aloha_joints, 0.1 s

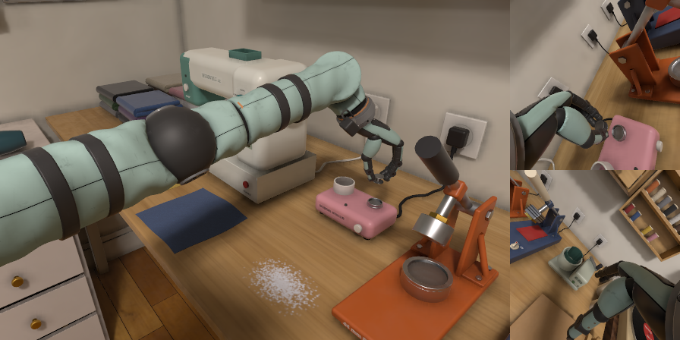R joints 70 97 -16 101 122 -106 62, 541 -396 285, 0 0 -100, 100 0 0, 81, tips 13 -10 103, 18 89 104, 3 90 105. L joints 99 35 -33 23 92 -79 -6, 795 237 109, 0 0 -100, -87 49 0, 14, tips 13 -26 104, 17 -53 105, 3 -52 104. Torso joints 111. Camera 264 -78 419, 54 70 -46, 79 -62 -2
[1.728, 0.619, -0.573, 0.400, 1.598, -1.376, -0.100, 0.17, 0.013, -0.026, 0.104, 0.017, -0.053, 0.105, 0.003, -0.052, 0.104, 1.216, 1.686, -0.274, 1.769, 2.132, -1.845, 1.074, 1.00, 0.013, -0.010, 0.103, 0.018, 0.089, 0.104, 0.003, 0.090, 0.105, 0.111]

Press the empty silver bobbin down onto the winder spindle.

[1.727, 0.620, -0.573, 0.402, 1.597, -1.375, -0.099, 0.00, 0.014, -0.034, 0.101, 0.018, -0.046, 0.103, 0.004, -0.049, 0.103, 1.217, 1.685, -0.275, 1.769, 2.132, -1.846, 1.075, 1.00, 0.013, -0.010, 0.103, 0.018, 0.089, 0.104, 0.003, 0.090, 0.105, 0.111]
